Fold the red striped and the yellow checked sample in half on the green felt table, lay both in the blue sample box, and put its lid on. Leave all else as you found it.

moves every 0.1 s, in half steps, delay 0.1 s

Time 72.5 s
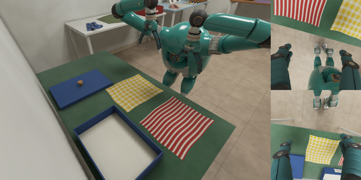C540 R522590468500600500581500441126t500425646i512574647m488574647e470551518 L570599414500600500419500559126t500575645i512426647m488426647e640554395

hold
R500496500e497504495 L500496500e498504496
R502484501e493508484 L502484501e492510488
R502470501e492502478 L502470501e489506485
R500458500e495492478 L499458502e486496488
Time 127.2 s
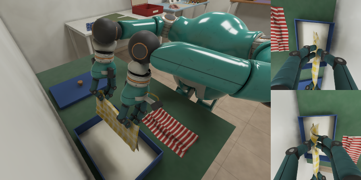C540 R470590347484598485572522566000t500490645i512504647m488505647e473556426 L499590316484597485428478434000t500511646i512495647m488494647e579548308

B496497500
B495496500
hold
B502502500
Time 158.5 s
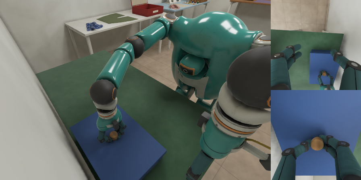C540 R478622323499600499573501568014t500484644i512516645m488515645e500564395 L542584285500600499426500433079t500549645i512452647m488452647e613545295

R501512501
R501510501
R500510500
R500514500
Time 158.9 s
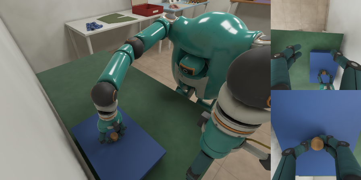C540 R479624323499600499573501568014t500484644i512516645m488515645e499565396 L542584286500600499426500433079t500549645i512452647m488452647e613545295

R500500500
hold
hold
hold
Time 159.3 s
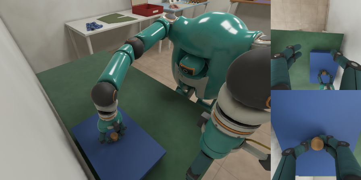C540 R479624323499600499573501568014t500484644i512516645m488515645e499565396 L542584286500600500426500433079t500549645i512452647m488452647e613546295

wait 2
Rt500515494i500487495m500487495
R500498500t500504499i500496499m500496499
Rt500499500i500501500m500501500
R500496500t500498500i500502500m500502500
Rt500497500i500504500m500504500
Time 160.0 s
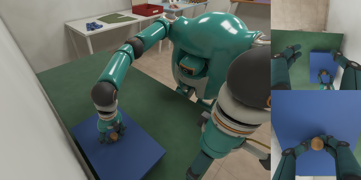C540 R478624323499600499573501568015t500483644i512516645m488515645e499565396 L542584286500600499426500433079t500549645i512452647m488452647e613545295

Rt500495500i500505500m500506500
Rt500486500i500515501m500515501
Rt500487501i500517502m500517502
Rt500491501i500517502m500517502
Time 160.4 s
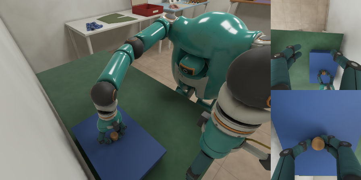C540 R478624323499600499574501568026t500477644i512521645m488521645e499565396 L542584286500600499426500433079t500549645i512452647m488452647e613545295

Rt500497501i500506501m500506501
R500480500t500491500i500507500m500507500 L500500500
R499450501t500483500i500512500m500513500
R501426511t500484500i500513500m500513500
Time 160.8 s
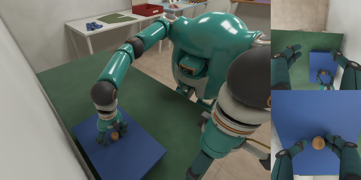C540 R478622323499600499573501568051t500467645i512535647m488535647e499564395 L542584286500600499426500433079t500549645i512452647m488452647e613545295

R504418525t500489500
R508430545
R512454565
R513472579e429492581
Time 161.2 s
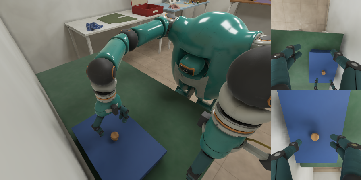C540 R479608327499600499573502568078t500452645i512547647m488547647e491557402 L542584286500600499426500433079t500549645i512452647m488452647e613545295

R516476587
R519476592
R519478595
R516478587
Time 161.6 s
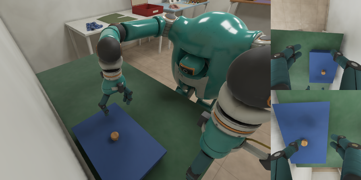C540 R483600347498600499573502568079t500451645i512548647m488547647e477556420 L542584286500600500426500433079t500549645i512452647m488452647e613545295

R512482573
R510488552
R506494527
hold
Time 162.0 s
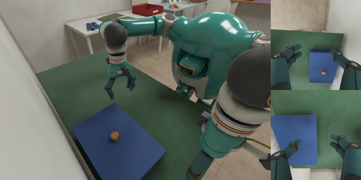C540 R486596363498600499573502568079t500451645i512548647m488547647e470555434 L542584286500600499426500433079t500549645i512452647m488452647e613545295

hold
hold
hold
hold
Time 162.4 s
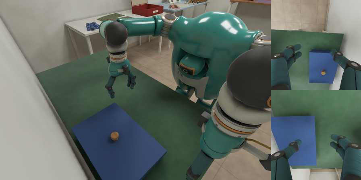C540 R486596364499600499573501568079t500451645i512548647m488547647e470555435 L542584285500600499426500433079t500549645i512452647m488452647e613545295

hold
hold
hold
hold
